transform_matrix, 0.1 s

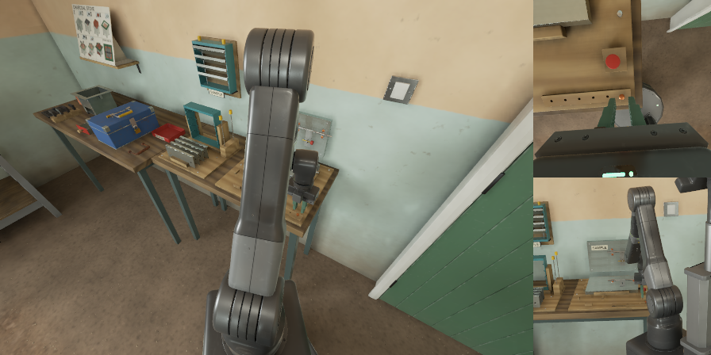R 422 -204 54, 0 0 -100, -63 -78 0, 22. Base. Camera -86 -12 698, 73 -10 -68, -13 -99 0
matrix: 0.776 -0.631 0.003 0.422 -0.631 -0.776 -0.003 -0.204 0.004 0.001 -1.000 0.054; gripper: 0.022
base: 0.000 0.000 0.000

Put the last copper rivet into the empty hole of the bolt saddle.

matrix: 0.776 -0.631 0.002 0.421 -0.631 -0.776 -0.003 -0.204 0.003 0.001 -1.000 0.051
